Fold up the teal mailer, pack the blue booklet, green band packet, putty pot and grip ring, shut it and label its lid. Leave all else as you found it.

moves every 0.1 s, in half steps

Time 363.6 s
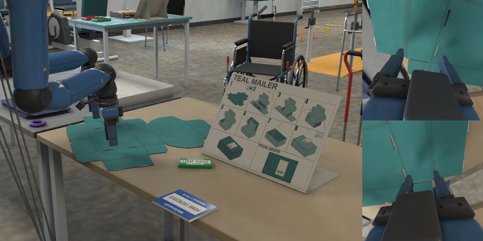C518 R441649633507600502533500405050e403588560 L414650712506600503533500406086e349586659

R494502508500498502500
hold
hold
hold
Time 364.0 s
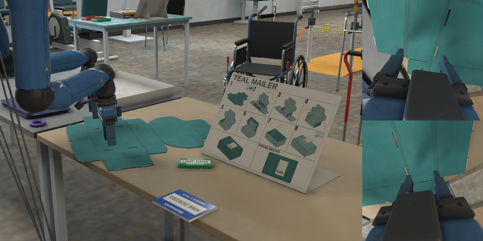C518 R441650634506600502533500406050e404588561 L414650712506600503533500406086e349586659

R500520502500500500480 L500518502500500500460
R498538504 L498536502500500500460
R498540504 L498540502500500500460
R500534502 L498534502
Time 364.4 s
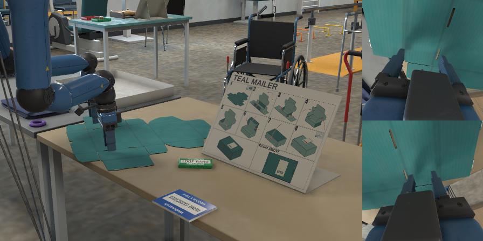C518 R440655635506600502533500406040e404588561 L413655712506600502533500406082e349586660

R500526500 L500526502500500500460
R500520500 L500520500500500500469
R500516500 L500514500
R500512500 L498512500
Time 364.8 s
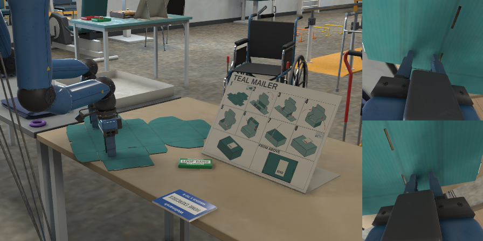C518 R441661635506600502533500406030e404588562 L413661713506600502533500406043e350586661

hold
hold
hold
hold
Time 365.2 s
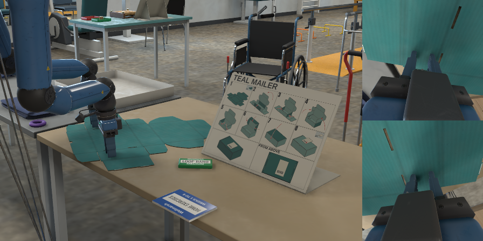C518 R441661635506600502533500406030e404588562 L413661713506600502533500406029e350586661

R502504498500496500500 L494506496500496500500
R506504494500494500500 L490506490500494500500
R512504492500492500500 L484506482500490500500
R514504490500488500500 L480506476500488500500
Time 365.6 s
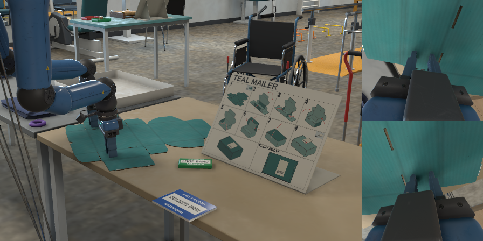C518 R442661635506600503537500407030e404588562 L412661711507600503537500407029e348586659

R516504490500486500500 L478506472500488502500
R518504490500486498500 L476506470500486502500
R520504490500486498500 L476506470500486500500
R518504490500484500500 L476506470498486500500
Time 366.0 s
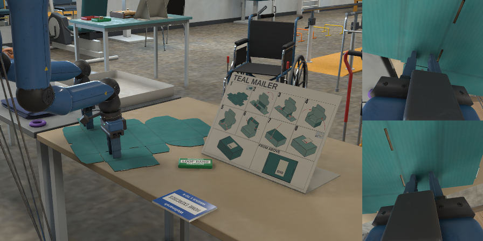C518 R445661633506600503545500411030e404588562 L408661707507600504545500411029e343588654

R518504492500484500500 L476506468498484502500
R520504492500484498500 L476506466500484502500
R520504492500484498500 L478506466500486502500
R518504494500486500500 L478506466498486502500
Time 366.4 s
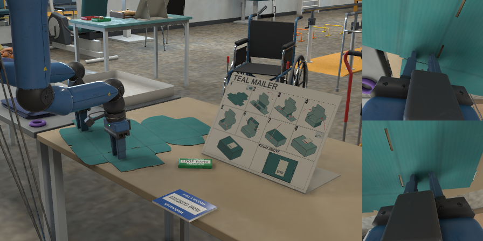C518 R449661631505600504557500418030e404588562 L403661699506600505556500417029e337588649

R518504494500486500500 L478506468498484502500
R518504496500486498500 L478506468500486500500
R516504498500486498500 L480506470500488500500
R514504498500488498500 L482506472498488502500
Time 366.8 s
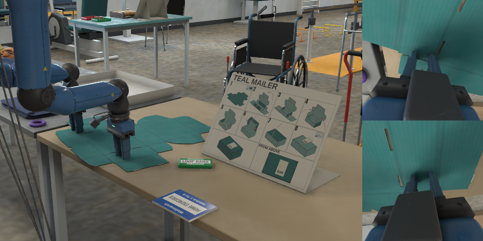C518 R452661630505600504564500423030e404588563 L400661694506600505563500423029e332588645

R512504498500490498500 L486506476498490502500
R510504498500494500500 L490506482500494502500
R506504498500496500500 L494506490
L496504494
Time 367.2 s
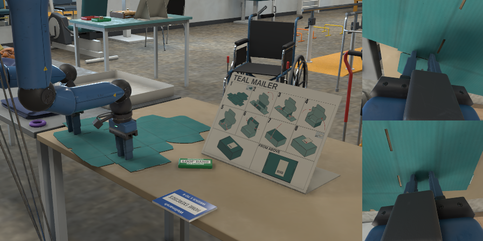C518 R454661630504600504569500427030e404588564 L398661690506600506568500427029e329588643

R502492500 L496494496
R500480498 L494482496
R496474492502500500500 L490474496498500500500
R492474480502500504500 L480474494496500500500
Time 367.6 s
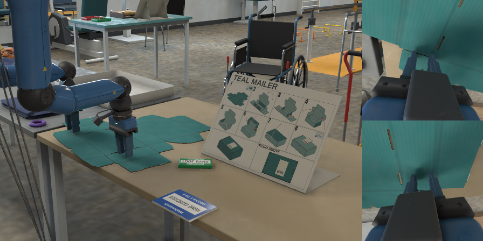C518 R454658629504600505569500428030e403588563 L397658689505600505568500427029e328588642

R486476466502500506500 L466476490492500498500
R482480456502500508500 L454480486490500498500
R481482450502500510500 L448482483490500498500
R481482448504500510500 L446482483490500498500
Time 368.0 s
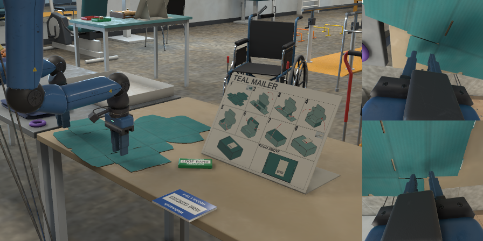C518 R451654621499600506569505428030e397587557 L389654687506600499568495427029e322587637

R479482446504500510500 L444482483490500498500
R481482450502500510500 L448484483490500498500
R488490470 L468490490
R496498490500500502500 L490496498498500500500
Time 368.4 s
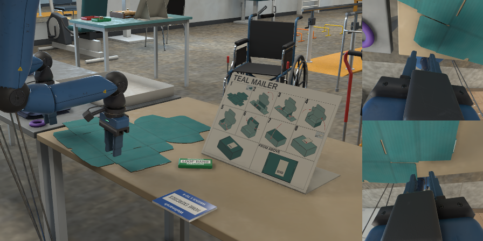C518 R446650610492599509568512428030e390586553 L378650683509599492568488428029e318586630

hold
hold
hold
hold
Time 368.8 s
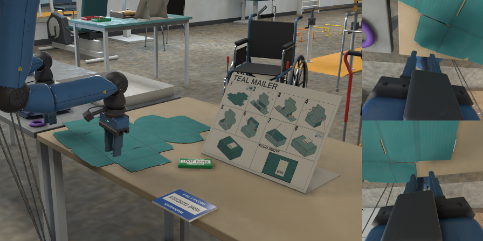C518 R446650610492599509568512428030e390586553 L377650684509599491568488428029e318586630

R510508524498506496500 L520506514504504500500
R519518548496512490500 L540512530506506502500
R525522560494512488500 L550514541508508502500
R525522560496512488500 L552514541508508502500
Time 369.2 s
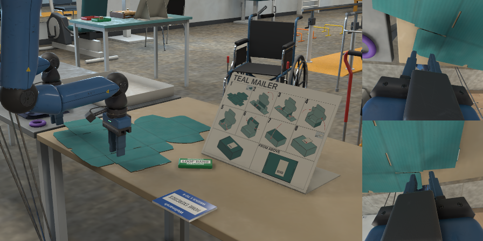C518 R449652616497600507565507424030e397587556 L383651688507600494566491425029e323587636

R523522554496512490500 L550514539508508500500
R518520544498512490500 L548512537508508500500
R510520526 L546510536508508500500
R504520510500502498500 L546510536508508500500
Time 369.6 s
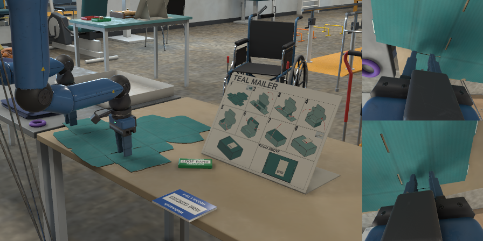C518 R454658628505600504558500419030e403588562 L395655697506600500560497420029e331588644

R502518504 L540514530506506500500
R500516502 L532516524506504502500
R500514498 L518518514
R500510498 L506518504
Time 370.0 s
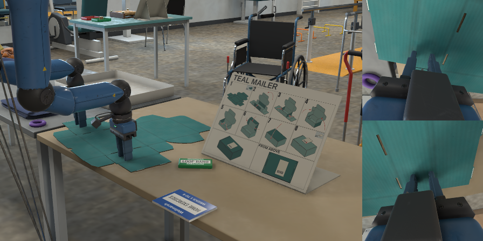C518 R454661628505600504558500418030e404588563 L402658702505600504558500418029e338588650

L502516500
L500512500
L502510500
R502508498500498500500 L502510500
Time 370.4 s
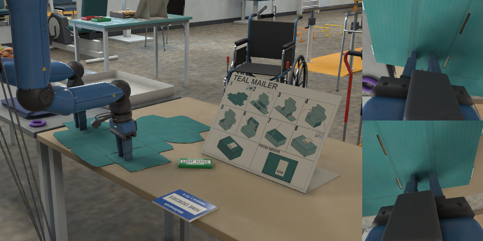C518 R454661628505600504558500418030e404588563 L402661703505600504558500418029e338588650

R504508498 L502510500
R504508498500496500500 L500510500
R506508498498494500500 L498510498
R510508496498494500500 L496510494500498500500
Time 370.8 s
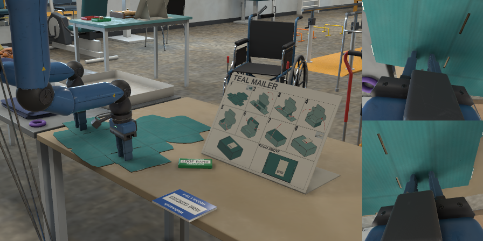C518 R454661628505600504560500420030e404588564 L402661703506600504558500418029e338588650

R512508496500494498500 L492510490500496500500
R510508496500494498500 L488510484500494500500
R508508496500494498500 L486510482500494502500
R508508496500494498500 L484510480498494502500
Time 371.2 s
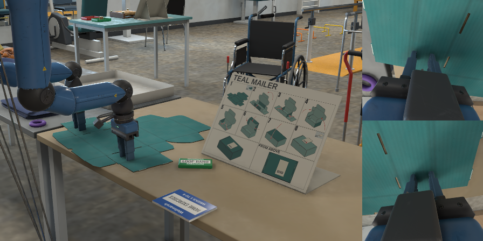C518 R455661628505600504563500422030e404588564 L401661701507600505561500420029e336588648

R508508496500492500500 L482510478498492502500
R508508498500494500500 L482510478498492502500
R508508498500494498500 L484510480498494502500
R508508498500494498500 L486510480498494502500
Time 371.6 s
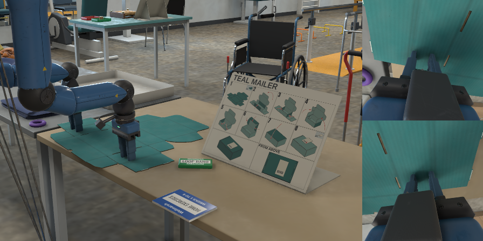C518 R456661628505600504566500425030e404588564 L398661697506600505565500424029e333588646

R508508498 L486510478498494502500
R508508498500496500500 L486510480498494502500
L488510482498494502500
R506508498500496498500 L490510486
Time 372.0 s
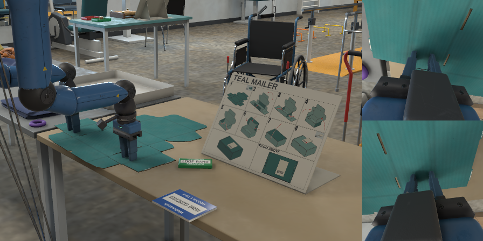C518 R457661628504600504569500427030e405588565 L396661695506600505568500427029e330588644

L492510490498498502500
hold
hold
R504508500500498500500 L492510490498498502500
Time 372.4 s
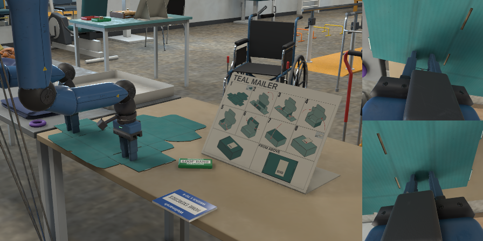C518 R458661627505600504569500428030e405588565 L396661694506600505569500427029e330588643

R506508500500496500500 L488510486500496502500
R506508500500494498500 L486510484500494502500
R506506502 L488508486498494502500
R504496500 L492500490
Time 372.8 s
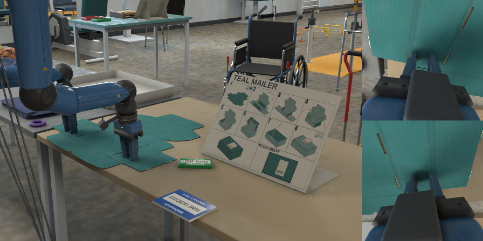C518 R458661628505600504572500430030e405588565 L394661691506600506572500430029e328588642

R502484500502498500500 L494488494
R496474492502498502500 L492476496
R486470480502500504500 L484472492496502500500
R472470460502504508500 L466472484492504498500
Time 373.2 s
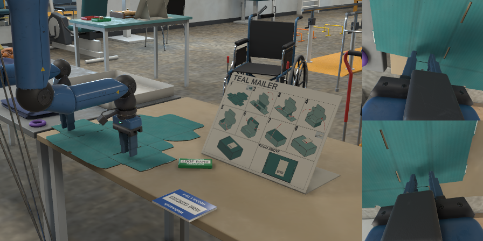C518 R457656625502600506572502430030e403588563 L391656690505600503571498429029e325588640

R461472442502504512500 L450470477488504496500
R453472432504504514500 L436470469484504496500
R451474429504504516500 L432472467484506496500
R468484456502504510500 L456482478490504498500
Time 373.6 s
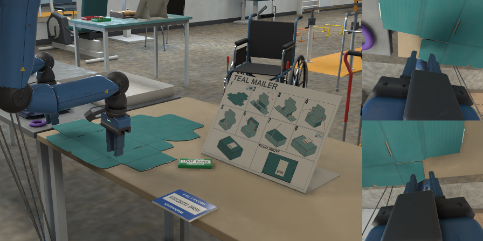C518 R447650610492599509569512428030e392586554 L378650684509599492568488428029e319586631

R490496486
L500502502
hold
hold
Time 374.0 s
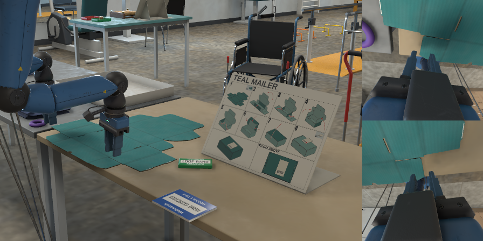C518 R446650610492599508568512428030e390586553 L378650684509599492568488428029e318586630

hold
hold
R498500496
R500500498
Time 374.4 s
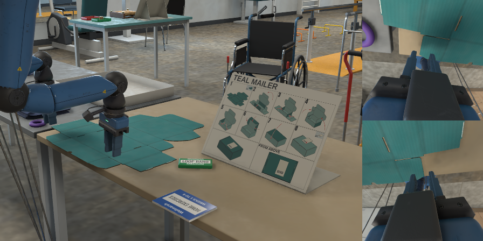C518 R446650609492599508568512428030e390586553 L377650683509599492568488428029e318586630

hold
hold
hold
R496528504 L504526498
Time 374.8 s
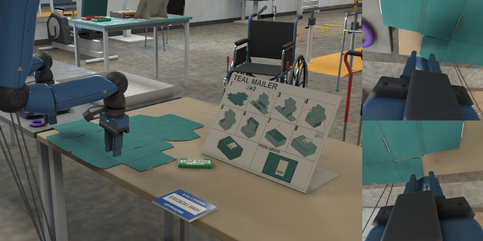C518 R446650610492599508568512428030e390586553 L378650684509599492568488428029e318586630

R492552506 L508552496500502500500
R494550506 L506550496
R498536504 L504534500
R500524502 L502524500
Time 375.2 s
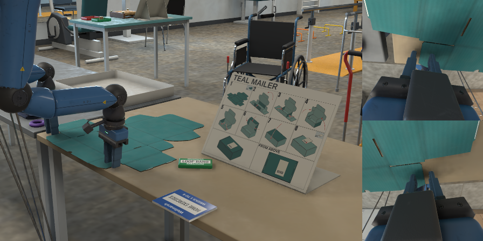C518 R445660611492599508568512428030e392586554 L379660683508599491567488427029e319586632

R500514500 L500516500
hold
R500502500 L500504500
hold
hold
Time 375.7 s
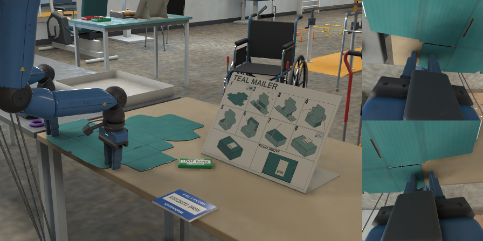C518 R445661611492599508568512428030e392586554 L379661683508599492567488427029e319586632

R494502504 L504504494
R490502510 L508502490
R488502512 L512502486
R488500512 L512502486
